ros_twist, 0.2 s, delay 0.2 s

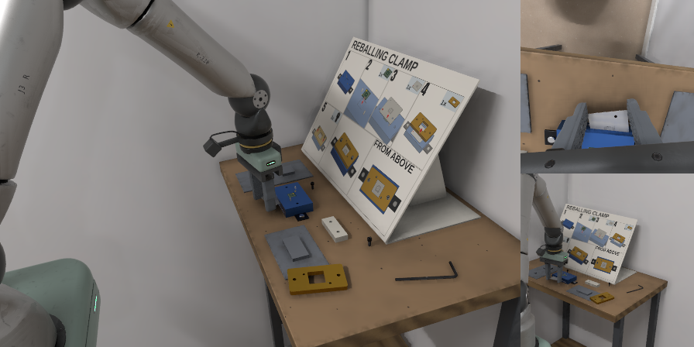R 481 254 21, 1 1 -100, -21 98 0, 45. Camera 332 -482 482, 17 86 -47, 96 -25 -11

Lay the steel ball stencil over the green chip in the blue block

twist: {linear: {x: -0.007, y: 0.001, z: 0.000}, angular: {x: 0.00, y: 0.00, z: 0.00}}
gripper: {position: 0.034}
